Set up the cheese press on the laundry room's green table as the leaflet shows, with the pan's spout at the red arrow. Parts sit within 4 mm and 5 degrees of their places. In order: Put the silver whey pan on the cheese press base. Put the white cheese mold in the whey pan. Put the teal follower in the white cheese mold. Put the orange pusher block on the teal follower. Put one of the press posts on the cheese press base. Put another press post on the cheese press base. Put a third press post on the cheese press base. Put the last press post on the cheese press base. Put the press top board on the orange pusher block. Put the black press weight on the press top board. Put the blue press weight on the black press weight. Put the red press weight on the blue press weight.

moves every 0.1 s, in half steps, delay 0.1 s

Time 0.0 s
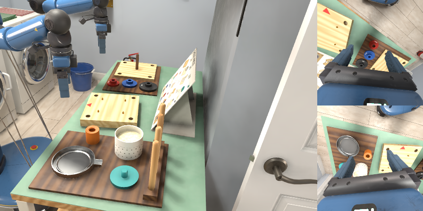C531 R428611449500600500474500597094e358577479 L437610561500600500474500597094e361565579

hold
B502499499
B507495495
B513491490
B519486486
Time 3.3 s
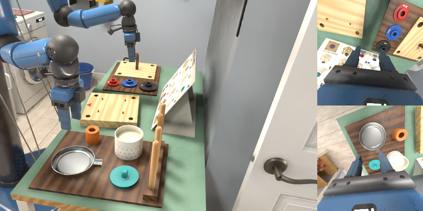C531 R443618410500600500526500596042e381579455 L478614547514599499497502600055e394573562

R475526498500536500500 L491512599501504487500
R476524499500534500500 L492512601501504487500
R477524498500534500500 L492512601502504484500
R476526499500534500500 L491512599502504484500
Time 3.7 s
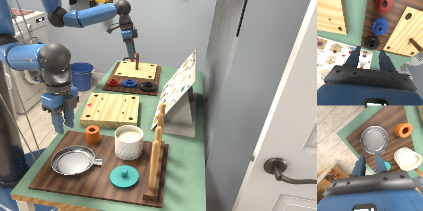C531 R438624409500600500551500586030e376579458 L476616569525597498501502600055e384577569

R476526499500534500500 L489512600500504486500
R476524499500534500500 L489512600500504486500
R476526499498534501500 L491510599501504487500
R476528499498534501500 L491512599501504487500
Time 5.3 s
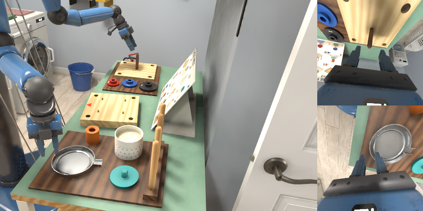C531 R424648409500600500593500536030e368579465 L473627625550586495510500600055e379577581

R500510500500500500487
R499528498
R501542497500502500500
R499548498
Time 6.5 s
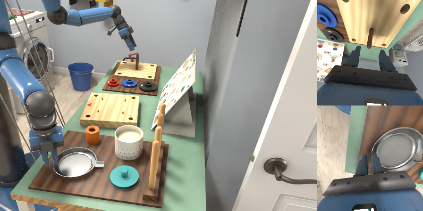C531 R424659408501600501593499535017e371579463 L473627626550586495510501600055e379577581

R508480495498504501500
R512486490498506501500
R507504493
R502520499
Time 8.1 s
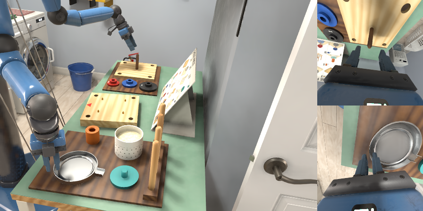C531 R428658401500600500594500535017e375579458 L473627625550586495509500600055e379577581

R500522500
R500512500
R500504500
hold
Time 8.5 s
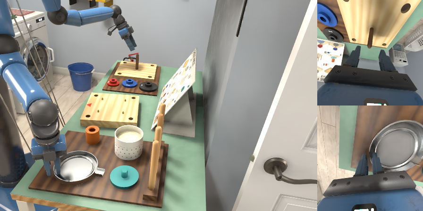C531 R428662401500600500594500535017e376579457 L473627625550586495509500600055e379577581

hold
R500500500500500500483
hold
hold
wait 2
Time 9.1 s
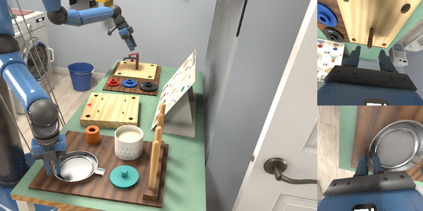C531 R428662401500600500594500535017e376579457 L473627625550586495509500600055e379577581

hold
hold
hold
R500474500
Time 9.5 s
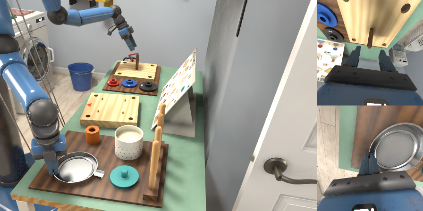C531 R428662401500600500594500535004e376579457 L473627625550586495509500600055e379577581

R498444501
R503418505499496498500
R506406513499490498500
R510426527500478500500
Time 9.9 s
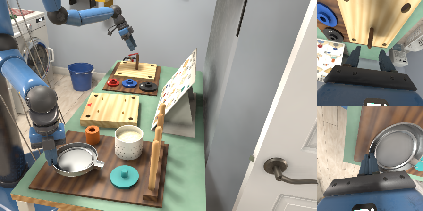C531 R429649402500600499593500538004e374579459 L473627625550586495509500600055e379577581

R518456538502468499500
R521476543502462499500
R521484543502462499500
R519490545502464499500
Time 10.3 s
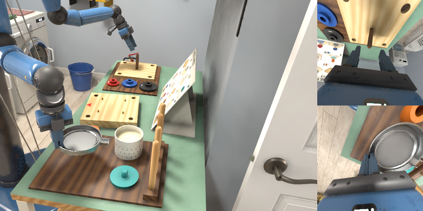C531 R432640410500600500580501559004e371579462 L473627625550586495509500600055e379577581

R519494545502464499500
R519496545500462500500
R519496545502462499500
R519498545502464499500
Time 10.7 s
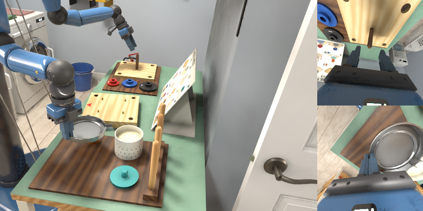C531 R437638420499600499560501580004e370579463 L473627625550586495509500600055e379577581

R519500545502464499500
R519500545502462499500
R519500545502462499500
R519502545502464499500
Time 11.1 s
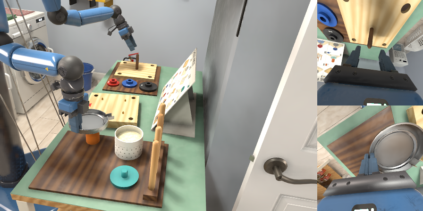C531 R441639430499600499534501594004e368579463 L473627625550586495509500600055e379577581

R519502545502464499500
R521500543502462499500
R521500543502462499500
R519500545502464499500
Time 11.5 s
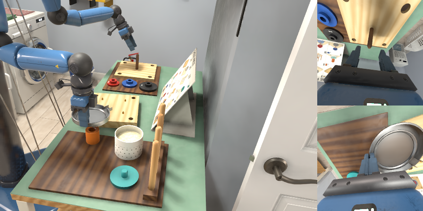C531 R446640440500600499506501600004e369579462 L473627625550586495509500600055e379577581

R519502545502464499500
R519502545503464501500
R519500545503462501500
R519500545502462499500
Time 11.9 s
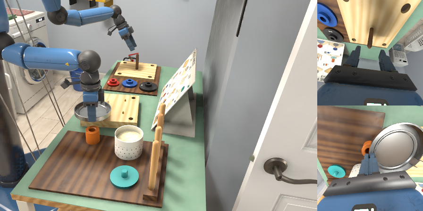C531 R450640450500600499478501597004e371579462 L473627625550586495509500600055e379577581

R519500545502464499500
R518500546503464501500
R519500545503462501500
R519500545501462502500
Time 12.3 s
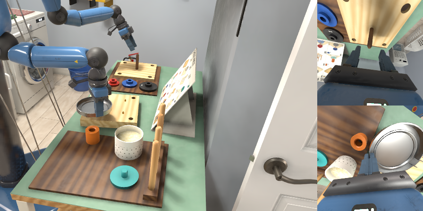C531 R455641460500600499450501587004e374579462 L473627625550586495509500600055e379577581

R519502545501464502500
R519500545503464501500
R519500545503464501500
R519500545502462499500
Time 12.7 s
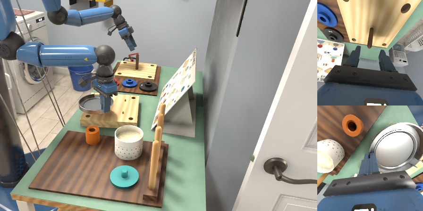C531 R459642468500600499430500572004e379579462 L473627625550586495509500600055e379577581

R519502545500462500500
R519502545501464502500
R519500545501464502500
R519500545503464501500
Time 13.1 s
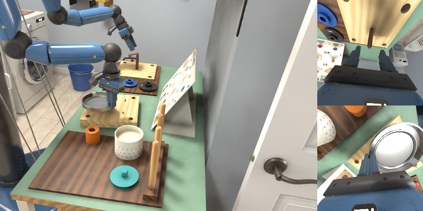C531 R463642478500600499413501549004e385578464 L473627625550586495509500600055e379577581

R518500546503462501500
R519500545501462502500
R518500543501464502500
R519500545500464500500
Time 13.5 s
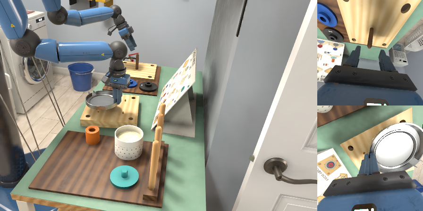C531 R468643490500600499402500518004e391577467 L473627625550586495509500600055e379577581

R518500546500464500500
R518500543501464502500
R518502543501462502500
R518506543501464502500
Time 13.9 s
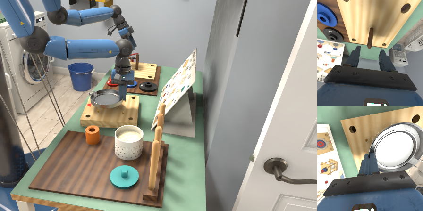C531 R473644499500600500401500489004e397575471 L473627625550586495509500600055e379577581

R517512541501466502500
R512518530500474500500
R508522519500484500500
R503516508
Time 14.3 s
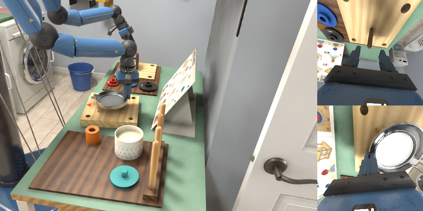C531 R476648507501600500406500467004e404572476 L473627625550586495509500600055e379577581

hold
hold
R497496499499500503500
hold
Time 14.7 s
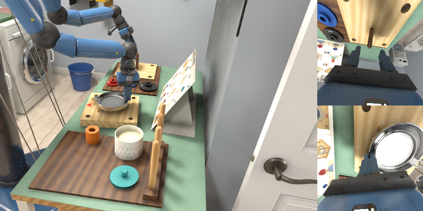C531 R476649508501600500406500465004e405572476 L473627625550586495509500600055e379577581

R500498500
R500500500
R500510500501500504500
R500520500502500506500
